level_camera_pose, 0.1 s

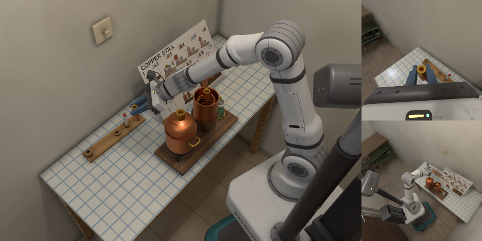R -164 954 762, -82 57 -12, -13 1 99, 21. Base. Camera 1258, 0 80 60, 100 0 0
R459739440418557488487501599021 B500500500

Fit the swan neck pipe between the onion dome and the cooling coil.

R471732441419557488486501599015
